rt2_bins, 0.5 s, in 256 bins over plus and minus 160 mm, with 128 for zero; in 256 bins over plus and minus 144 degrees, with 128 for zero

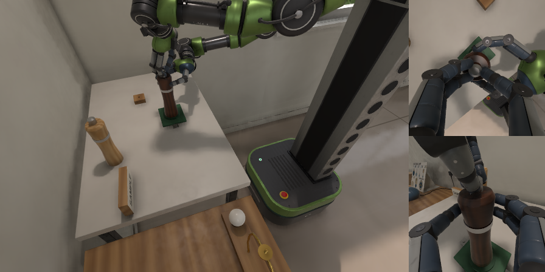R 659 -163 165, 78 62 -8, 63 -78 1, 45, tips 0 -31 144, 12 32 147, -12 30 146. L 661 -158 210, 17 -17 -97, -76 -65 -2, 9, tips 0 13 143, 12 -14 146, -12 -11 145. Base. Camera 724 511 564, -20 -66 -73, -95 32 -3

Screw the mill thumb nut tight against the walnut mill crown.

0 128 127 128 128 128 129 195 128 127 129 128 128 128 128 128 128 128 128 128 128 128 126 255 128 128 128 128 128 128 128 128 128 128 128 128
